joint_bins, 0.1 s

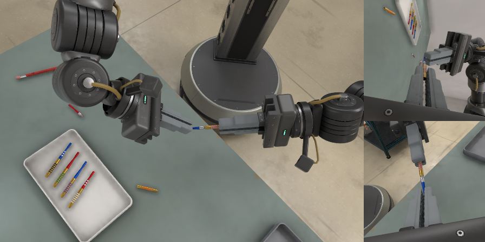R joints 112 44 -129 61 -19 73 -123, 649 -327 134, 3 84 -54, 99 4 11, 3. L joints 100 -11 -133 50 30 24 -160, 646 -249 140, 6 -97 -25, -19 -26 95, 6. Torso joints 570. Camera 875 -381 636, -42 9 -90, -4 99 11

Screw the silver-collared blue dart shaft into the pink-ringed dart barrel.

128 128 128 128 128 128 128 0 128 128 128 128 128 129 128 0 128
